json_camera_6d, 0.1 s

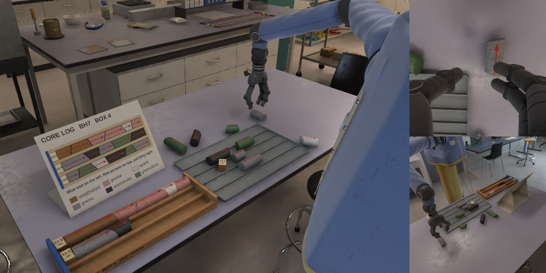R 257 -167 1760, 0 87 50, 77 -32 55, 47, tips 0 -36 176, 15 35 178, -15 34 178. Base. Camera 857, 0 -86 -51
{"arm": {"position": [0.257, -0.167, 1.760], "rotation": [-0.633, -0.385, 0.672, 0.774, -0.317, 0.548], "gripper": 0.047, "thumb": [0.000, -0.036, 0.176], "index": [0.015, 0.035, 0.178], "middle": [-0.015, 0.034, 0.178]}, "base": [0.000, 0.000, 0.000]}

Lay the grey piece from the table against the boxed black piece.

{"arm": {"position": [0.275, -0.168, 1.793], "rotation": [-0.654, -0.380, 0.654, 0.757, -0.332, 0.563], "gripper": 0.048, "thumb": [0.000, -0.036, 0.177], "index": [0.015, 0.034, 0.178], "middle": [-0.015, 0.034, 0.178]}, "base": [0.000, 0.000, 0.000]}
